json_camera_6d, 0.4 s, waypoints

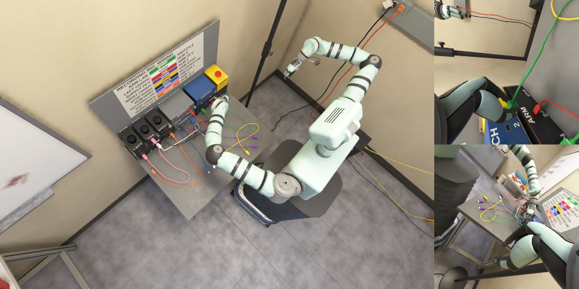R 409 -394 1309, -6 35 94, -84 49 -23, 13, tips 12 21 105, 13 57 105, 5 36 62. L 11 -256 1332, -45 -11 89, -72 63 -29, 5, tips 13 -27 104, 13 -52 105, 5 -38 53. Base. Camera 1304, 6 -34 -94
{"right": {"position": [0.409, -0.394, 1.309], "rotation": [0.536, 0.802, -0.264, -0.842, 0.486, -0.234], "gripper": 0.013, "thumb": [0.012, 0.021, 0.105], "index": [0.013, 0.057, 0.105], "middle": [0.005, 0.036, 0.062]}, "left": {"position": [0.011, -0.256, 1.332], "rotation": [0.526, 0.769, 0.364, -0.722, 0.630, -0.286], "gripper": 0.005, "thumb": [0.013, -0.027, 0.104], "index": [0.013, -0.052, 0.105], "middle": [0.005, -0.038, 0.053]}, "base": [0.000, 0.000, 0.000]}

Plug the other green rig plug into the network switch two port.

{"right": {"position": [0.409, -0.393, 1.309], "rotation": [0.536, 0.802, -0.264, -0.842, 0.486, -0.233], "gripper": 0.013, "thumb": [0.012, 0.021, 0.105], "index": [0.013, 0.058, 0.105], "middle": [0.005, 0.037, 0.062]}, "left": {"position": [0.002, -0.259, 1.340], "rotation": [0.525, 0.768, 0.367, -0.722, 0.630, -0.287], "gripper": 0.000, "thumb": [0.014, -0.036, 0.101], "index": [0.015, -0.041, 0.102], "middle": [0.005, -0.037, 0.053]}, "base": [0.000, 0.000, 0.000]}
